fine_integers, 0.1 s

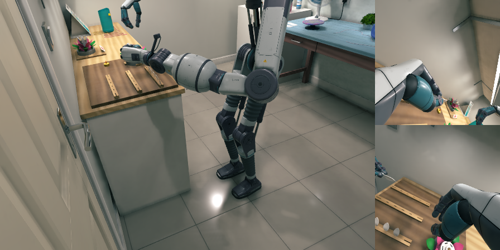R 452 -471 1079, 0 17 -99, 100 0 0, 16, tips 21 40 153, 33 76 155, 9 76 155. L 559 -188 1039, -13 -99 -2, -99 13 -2, 0, tips 22 -48 153, 25 -65 155, 9 -56 79. Base. Camera 791 1078 1398, -31 -77 -56, -91 41 -7
45190,-47097,107944,-21279,-21353,-1871,1592,2149,3988,15289,3326,7620,15500,908,7621,15474,55857,-18799,103853,11182,-12990,11160,0,2204,-4755,15316,2532,-6476,15518,853,-5594,7893,0,0,0

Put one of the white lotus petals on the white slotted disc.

45148,-47155,107979,-21281,-21357,-1891,1576,2150,3996,15291,3353,7545,15515,906,7656,15421,55897,-18985,103863,10425,-12796,11295,5,2551,-5843,14995,2631,-5754,15312,856,-5513,7955,0,0,0
